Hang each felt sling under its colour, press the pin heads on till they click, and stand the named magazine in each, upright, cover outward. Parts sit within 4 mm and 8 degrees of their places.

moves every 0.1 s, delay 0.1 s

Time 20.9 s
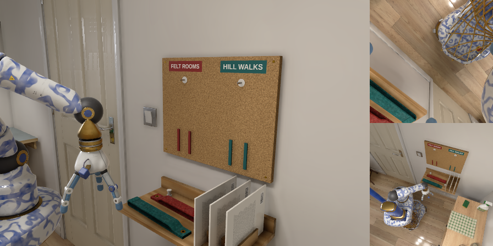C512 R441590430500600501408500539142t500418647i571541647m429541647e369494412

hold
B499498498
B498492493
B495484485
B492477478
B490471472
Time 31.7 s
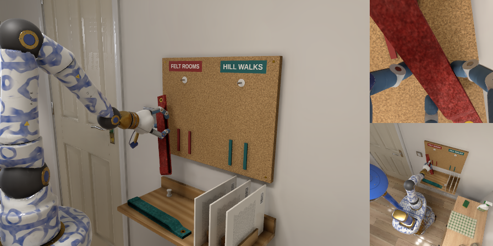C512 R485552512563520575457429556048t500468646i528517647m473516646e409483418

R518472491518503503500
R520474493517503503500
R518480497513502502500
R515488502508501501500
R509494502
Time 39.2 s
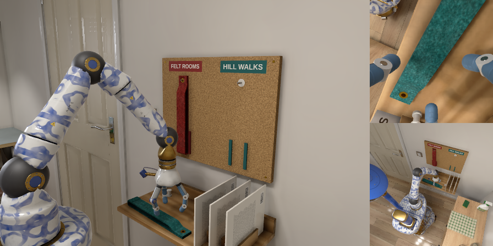C512 R489620474500600500570500571082t500451646i542525647m457525646e435500455

R499508500500500501500
R499515501
R500519501
R500518500
R500516500
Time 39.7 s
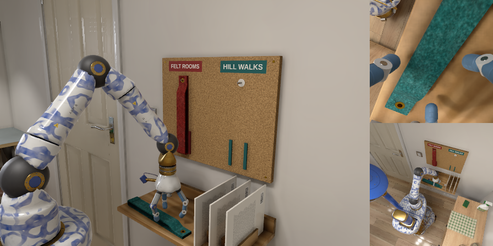C512 R489627474499600500570501571082t500451646i542525647m457525646e437502457

R500513500
R500508500
hold
hold
hold
Rt500503500i498498500m502498500
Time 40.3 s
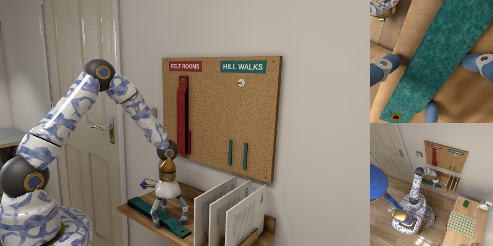C512 R489631474499600500570501571082t500451646i542525647m457525646e440505459

Rt500508500i493496500m507496500
Rt500512500i490494500m510494500
Rt500512500i490494500m510494500
Rt500502500i497499500m502499500
Rt500505499i492496498m507496499
Rt500504500i496498500m504498500
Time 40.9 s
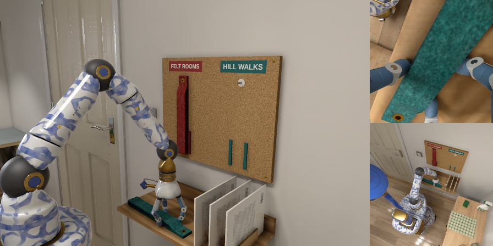C512 R489631474499600500570501571059t500462646i532519647m467519646e440505459

Rt500503499i496497499m504498499
Rt500506499i493495498m507496498
Rt500510497i488492495m512493496
Ri489493496
Rt500512497i490492497m509492497
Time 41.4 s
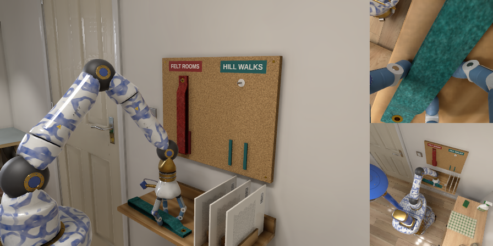C512 R489631474499600500570501571045t500466646i524516645m476516645e440505459

Rt500512497i493492498m505492498
Rt500510498i496492499m503493499
Rt500507499i501494500m499495500
R500498500t500503500i504496501m495497501
R500487501500500499500t500502500i502499500m497500501
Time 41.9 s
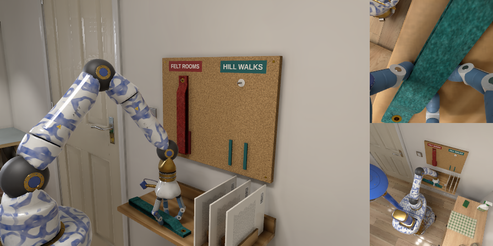C512 R489631474499600500570501571039t500469646i521515645m478515645e440505459

R501474503500499497500t500501500i502500500m497501501
R501466506500496494500i502500500
R502465509501494490500t500501500i503500500m497500500
R502467513502493487500m498500500
R503469514502492485500t500501500m498500500
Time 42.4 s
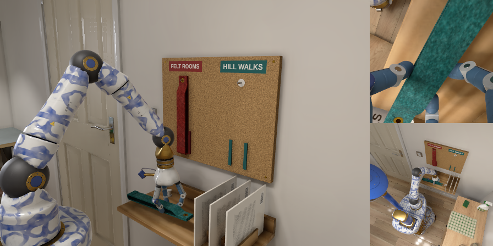C512 R490618476508600501566494575044t500468646i524515646m475516646e431498455

R504471515503491484500t500499500i502500501
R505473514503490484500
R506473513504490484500
R508473512504491484500t500502500
R511473510504491484500t500502500
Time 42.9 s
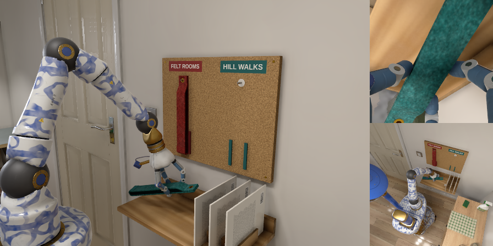C512 R493603484535593510548473583048t500467647i527516647m473516646e418490447

R515473508504490484500
R519473505503490484500
R523473502502490484500
R527471499502490483500
R530470496502491483500
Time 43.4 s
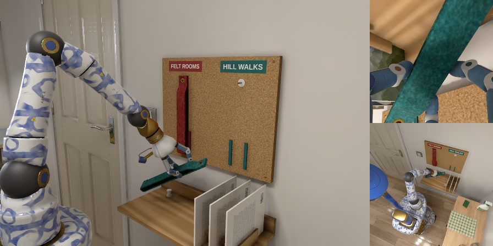C512 R503586488559577526519456588047t500468647i527516647m473516646e411487440

R531468494502491483500
R531466492502491483500
R529463490503492482500
R526461489504493482500
R521460489505493483500
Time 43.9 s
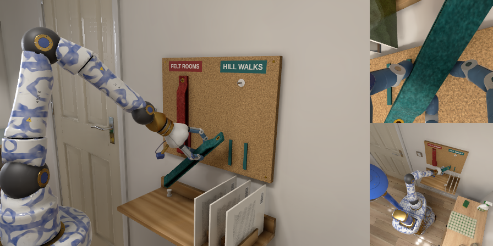C512 R519568485574555539491451586048t500468647i527516647m473516646e412485434

R517459488505493483500
R514460487505494482500
R511461487505494482500
R510463487504494482500
R509465486502494482500
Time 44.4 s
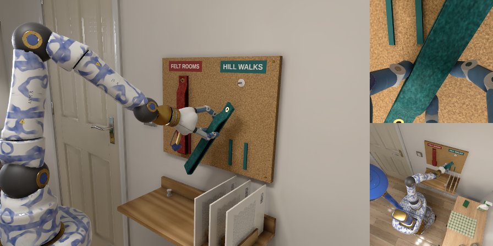C512 R528546479581526552465450579048t500468647i527516647m473516646e412484425

R509470487499494482500
R509474488497493482500
R509480490495493483500
R509486491493493484500
R509493492491492485500
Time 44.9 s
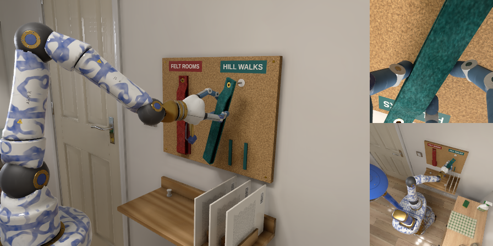C512 R532531473579503562442469575048t500468647i527516647m473516646e416485429

R510498494490491487500
R511505495490491489500
R511510497490491491500
R511511501492493494500
R510509504494495496500
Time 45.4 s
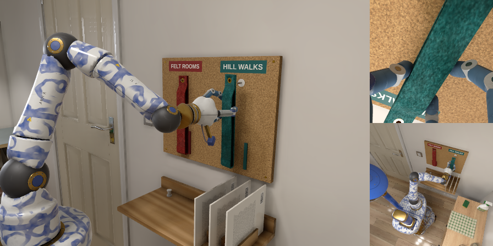C512 R538532471568500573427496568048t500468647i527516647m473516646e428491442

R506505503
hold
hold
hold
R501499500499500502500
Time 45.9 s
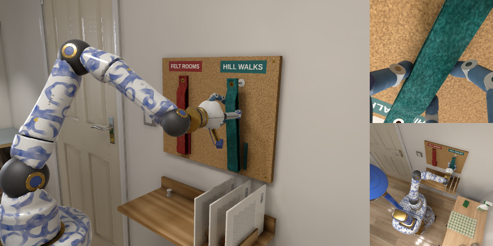C512 R540534472566501575425500566048t500468647i527516647m473516646e431493444

R502498500497499503500
R503498501496499503500
R503498500496499503500
R503498501497499503500
R503498501497500502500
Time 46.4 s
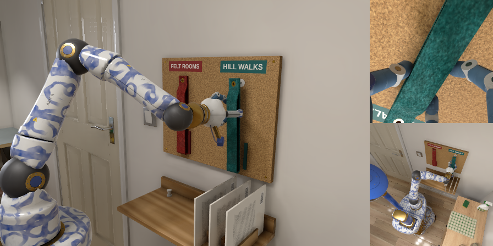C512 R541534472564508576423500564048t500468647i527516647m473516646e430492443

R504499504498500501500
R504500505
R505500505
R505500506
R505500507501500501500
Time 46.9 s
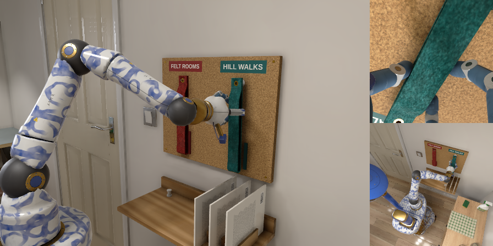C512 R543534474564511576423500564048t500468647i527516647m473516646e431493444

R506500508
R506499509501500501500
R506500509501500501500
hold
hold
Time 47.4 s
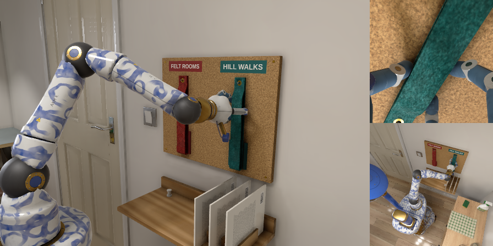C512 R546534479563511577423498564048t500468647i527516647m473516646e433495446

hold
hold
Rt500499500i501500500m498500501
R500499501t500491500i508504500m491504501
Rt500483500i516509500m484508501
Rt500483500i517509500m484509500
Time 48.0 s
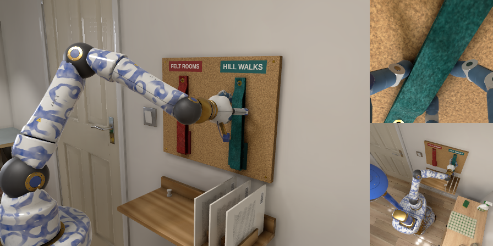C512 R546534479564510577423498564058t500462647i531518647m468519647e433495446

Rt500489500m489506500
Rm492505500
Rm494503500
hold
R500500501m496502500
